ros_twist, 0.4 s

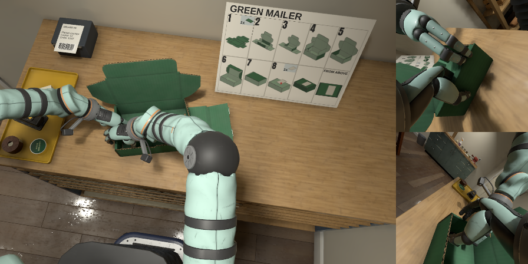R 465 64 79, -3 12 -99, 6 99 11, 48, tips 12 8 104, 18 70 105, 4 67 105. L 531 103 35, 14 0 -99, 2 100 0, 4, tips 14 -33 103, 17 -50 105, 4 -48 102. Base. Camera 214 -200 950, 34 5 -94, 14 -99 0

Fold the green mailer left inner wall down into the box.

right_twist: {linear: {x: -0.001, y: 0.001, z: 0.040}, angular: {x: 0.00, y: 0.00, z: 0.00}}
right_gripper: {position: 0.050}
right_thumb: {thumb_x: 0.000, thumb_y: 0.000, thumb_z: 0.000}
right_index: {index_x: 0.000, index_y: 0.000, index_z: 0.000}
right_middle: {middle_x: -0.001, middle_y: 0.006, middle_z: 0.000}
left_twist: {linear: {x: 0.000, y: 0.000, z: 0.000}, angular: {x: 0.00, y: 0.00, z: 0.00}}
left_gripper: {position: 0.000}
left_thumb: {thumb_x: -0.004, thumb_y: -0.004, thumb_z: -0.002}
left_index: {index_x: 0.000, index_y: 0.005, index_z: -0.003}
left_middle: {middle_x: 0.000, middle_y: 0.000, middle_z: 0.000}
cmd_vel: {linear: {x: 0.000, y: 0.000}, angular: {z: 0.000}}
